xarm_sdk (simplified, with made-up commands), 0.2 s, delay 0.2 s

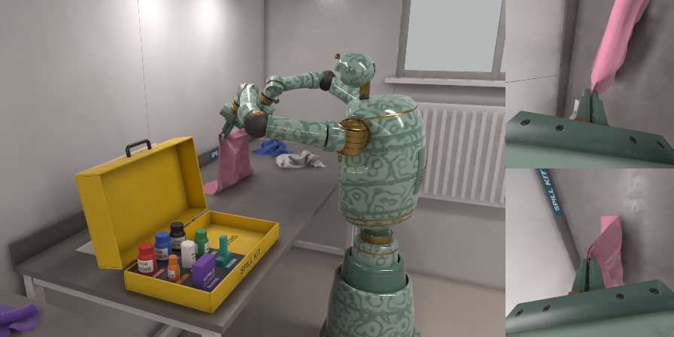R 624 -128 268, 55 1 -84, -84 1 -55, 4. L 625 131 266, 54 1 -84, -84 -1 -54, 3. Base. Camera -253 1681 667, 41 -86 -30, -90 -43 -1
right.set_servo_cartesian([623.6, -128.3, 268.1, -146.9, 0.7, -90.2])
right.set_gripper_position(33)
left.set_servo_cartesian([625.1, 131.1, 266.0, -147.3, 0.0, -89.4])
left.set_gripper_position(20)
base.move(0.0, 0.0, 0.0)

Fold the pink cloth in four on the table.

right.set_servo_cartesian([577.7, -128.3, 227.3, -152.6, 0.7, -90.3])
right.set_gripper_position(29)
left.set_servo_cartesian([579.3, 130.6, 225.6, -153.1, 0.0, -89.4])
left.set_gripper_position(7)
base.move(0.0, 0.1, 0.0)
